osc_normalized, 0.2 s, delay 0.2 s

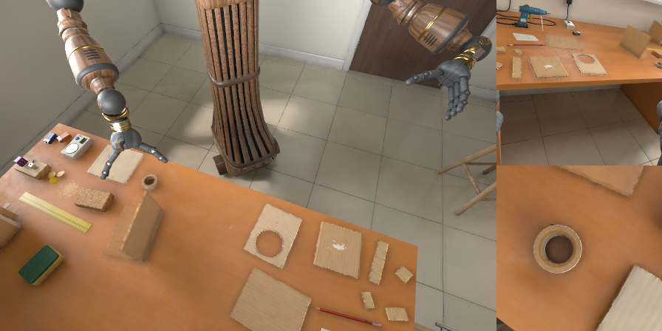R 396 -542 818, 49 -9 -87, -9 -99 6, 126, tips 0 -96 130, 23 102 129, 0 99 131, -23 102 129. L 655 357 1015, 34 -92 -19, -91 -37 18, 126, tips 0 76 145, 23 -74 147, 0 -74 147, -23 -74 147. Camera 983 -354 1545, -51 19 -84, 39 92 -3

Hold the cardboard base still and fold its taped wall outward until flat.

[0.078, -0.043, 0.079, 0.002, -0.007, 0.131, -1.00, 0.000, 0.000, 0.000, 0.000, 0.000, 0.000, 0.000, 0.000, 0.000, 0.000, 0.000, 0.000, 0.000, 0.000, 0.000, 0.000, 0.000, 0.000, -1.00, 0.000, 0.000, 0.000, 0.000, 0.000, 0.000, 0.000, 0.000, 0.000, 0.000, 0.000, 0.000]
